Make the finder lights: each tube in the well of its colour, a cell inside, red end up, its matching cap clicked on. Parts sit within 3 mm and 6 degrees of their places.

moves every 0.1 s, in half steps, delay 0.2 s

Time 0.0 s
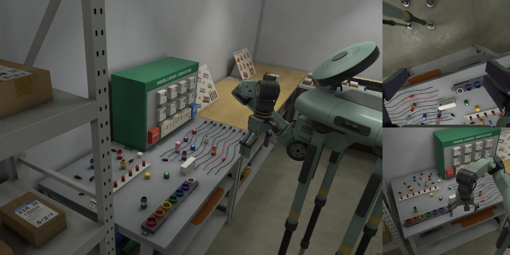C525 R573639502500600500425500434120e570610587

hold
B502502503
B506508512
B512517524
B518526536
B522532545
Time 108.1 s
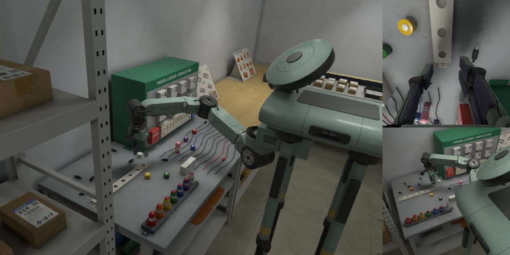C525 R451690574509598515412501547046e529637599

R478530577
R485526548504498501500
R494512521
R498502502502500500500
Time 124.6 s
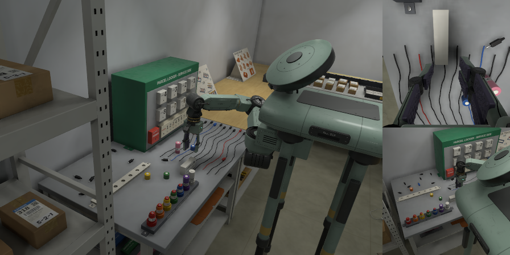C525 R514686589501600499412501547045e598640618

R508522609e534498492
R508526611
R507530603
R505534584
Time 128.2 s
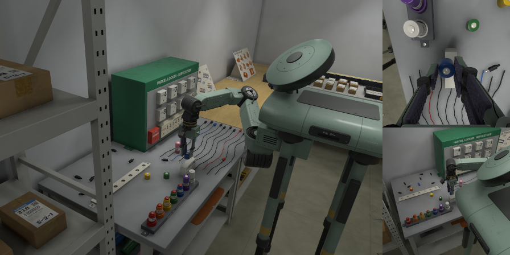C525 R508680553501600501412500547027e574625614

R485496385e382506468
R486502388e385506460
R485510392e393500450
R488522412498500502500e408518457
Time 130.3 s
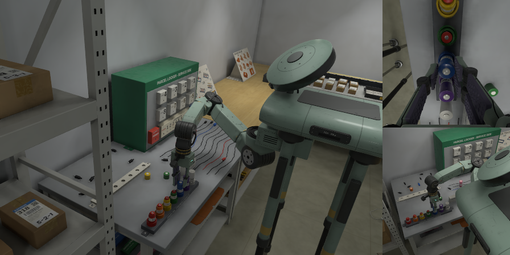C525 R503691514500600499412500547027e533632600

R500484502
hold
R500496500
R500498500
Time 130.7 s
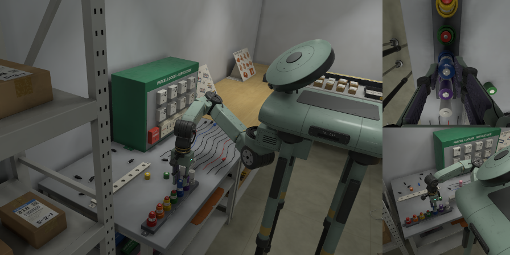C525 R503689515500600499412501547027e533631600

hold
hold
R500508500
R500516500500500500512
R500514500
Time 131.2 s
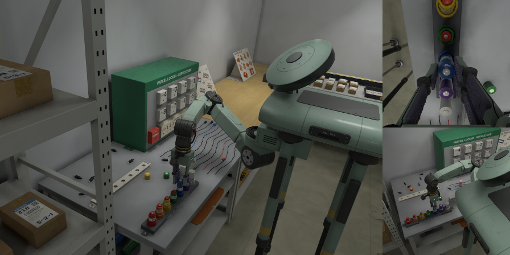C525 R503689515500600499412501547027e533631600

hold
hold
R500498500
R500480500
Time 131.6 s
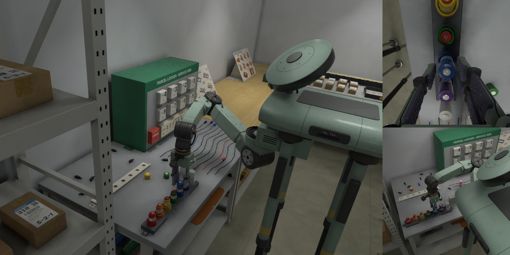C525 R503691515500600499412501547039e533632600

R500458502
R489454524
R474464554500500500506
R461482578
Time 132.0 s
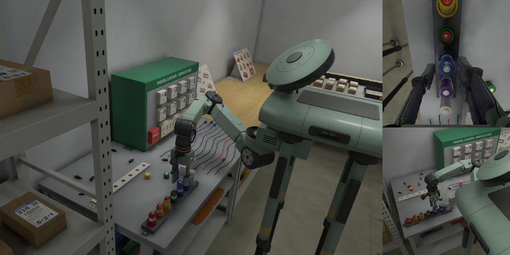C525 R503685515500600499412500547039e535630601

R458496586
R457508588502500500500
R457520588
R458536582
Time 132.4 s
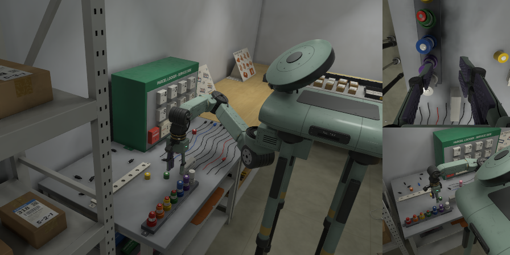C525 R495682532500600499412501547045e544635608

R464552575
R476560553
R487558526
R494540509
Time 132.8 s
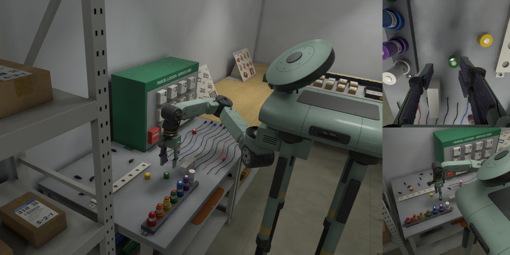C525 R487690549501600499412501547045e550642613

hold
R500502500
hold
hold
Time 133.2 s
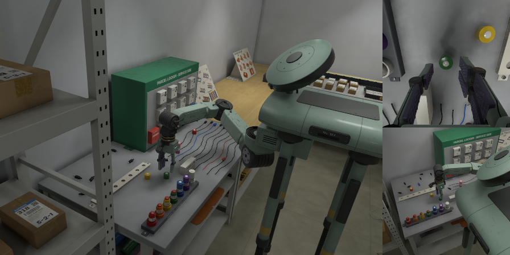C525 R486697551500600500412500547045e550645614

R500514498
R500532498
R500538498
R500532500500502500474
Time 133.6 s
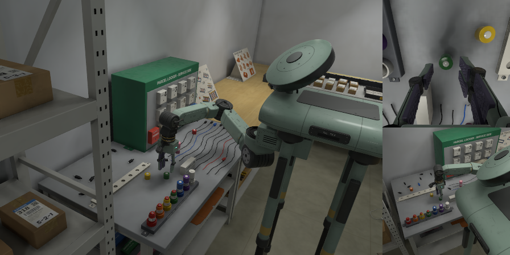C525 R486699551500600500412500547045e550646614

R502520500
R500508500500500500500
R500502500
hold
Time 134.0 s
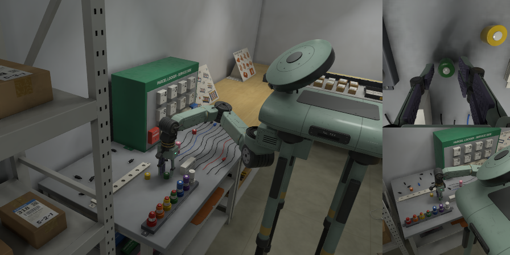C525 R486705551500600500412500548036e550648614

hold
R500482500e500498500
R501460496e498486498
R504442476e486474489
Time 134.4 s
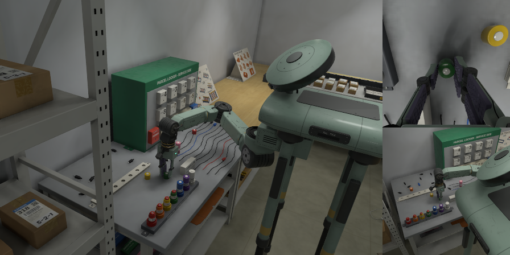C525 R486704551500600500412500547027e550648614

R511434453e475460481
R516436434e464456473
R520442422e459460470
R520452416
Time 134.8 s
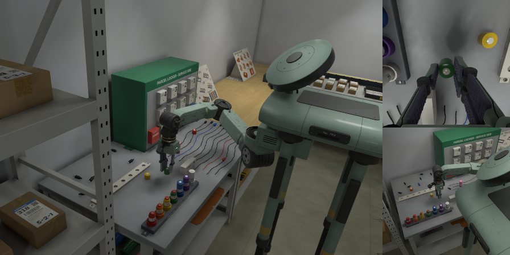C525 R487692544500600500412500548027e545641610

R520454412
R521462410
R521468406
R521482406
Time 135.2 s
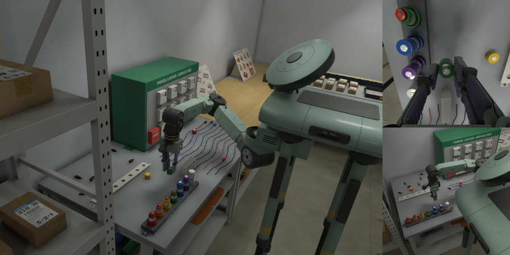C525 R492681523500600501412500547027e535632602

R521496410
R516518434
R510534459
R505528485
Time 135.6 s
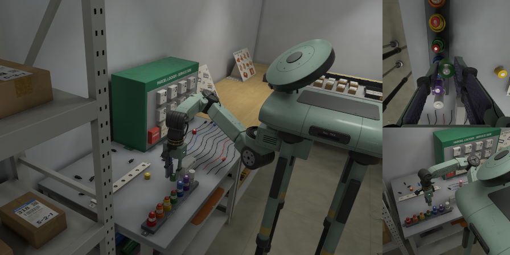C525 R496679506500600501412500547027e524626590

hold
hold
hold
R498510500
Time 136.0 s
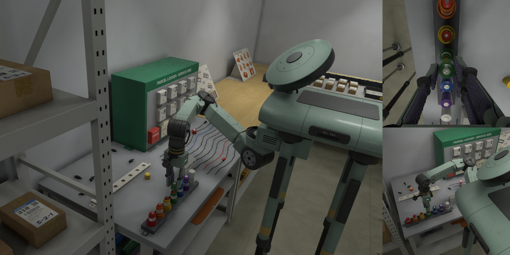C525 R497683503500600500412500548027e523628590

R498520498
R500528498
R500532500
R500534502
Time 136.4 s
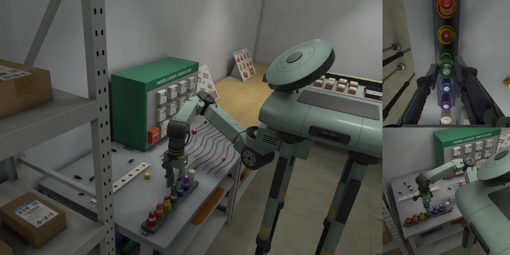C525 R497686503501600500412500547027e522629589

R500530500
R500526500
R500522500
R500502502
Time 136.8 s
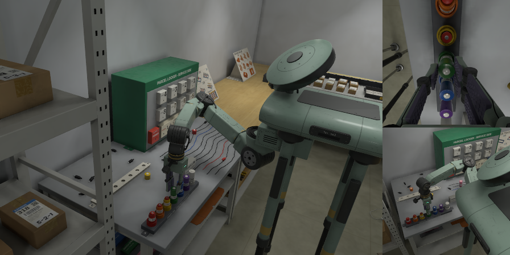C525 R497690503500600500412500547027e522630590

R500486502
R500484500
hold
hold
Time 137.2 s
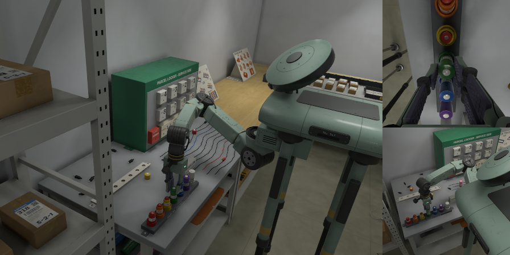C525 R497689503500600500412500547027e522630590

hold
R500508500
R500514500500500500512
R500512500
